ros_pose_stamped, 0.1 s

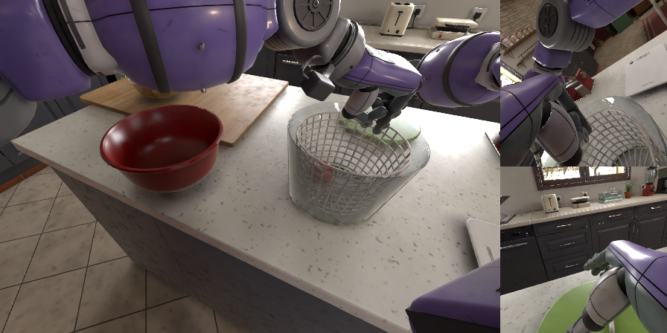R 671 -637 91, 68 -1 -74, 16 -98 15, 96, tips 15 -12 123, 21 106 124, 4 106 125, -13 107 122. L 384 -314 206, 9 -35 -93, 30 90 -30, 0, tips 21 -44 80, 17 -48 125, 6 -44 74, -10 -40 66. Camera 173 -27 391, 69 -24 -68, -33 -94 0
right_pose: {position: {x: 0.6710, y: -0.6374, z: 0.0908}, orientation: {x: 0.926, y: 0.102, z: 0.361, w: 0.044}}
right_gripper: {position: 0.0960}
right_thumb: {thumb_x: 0.0150, thumb_y: -0.0121, thumb_z: 0.1230}
right_index: {index_x: 0.0211, index_y: 0.1057, index_z: 0.1242}
right_middle: {middle_x: 0.0040, middle_y: 0.1063, middle_z: 0.1253}
right_ring: {ring_x: -0.0125, ring_y: 0.1067, ring_z: 0.1216}
left_pose: {position: {x: 0.3836, y: -0.3139, z: 0.2062}, orientation: {x: 0.143, y: 0.973, z: -0.167, w: 0.070}}
left_gripper: {position: 0.0000}
left_thumb: {thumb_x: 0.0209, thumb_y: -0.0442, thumb_z: 0.0801}
left_index: {index_x: 0.0171, index_y: -0.0484, index_z: 0.1247}
left_middle: {middle_x: 0.0059, middle_y: -0.0438, middle_z: 0.0741}
left_ring: {ring_x: -0.0101, ring_y: -0.0400, ring_z: 0.0663}

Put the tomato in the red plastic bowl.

right_pose: {position: {x: 0.6712, y: -0.6375, z: 0.0904}, orientation: {x: 0.926, y: 0.102, z: 0.361, w: 0.044}}
right_thumb: {thumb_x: 0.0149, thumb_y: -0.0120, thumb_z: 0.1231}
left_pose: {position: {x: 0.4033, y: -0.3054, z: 0.2106}, orientation: {x: 0.089, y: 0.987, z: -0.099, w: 0.094}}
left_thumb: {thumb_x: 0.0207, thumb_y: -0.0442, thumb_z: 0.0809}
left_index: {index_x: 0.0171, index_y: -0.0482, index_z: 0.1246}
left_middle: {middle_x: 0.0060, middle_y: -0.0439, middle_z: 0.0738}
left_ring: {ring_x: -0.0101, ring_y: -0.0400, ring_z: 0.0665}
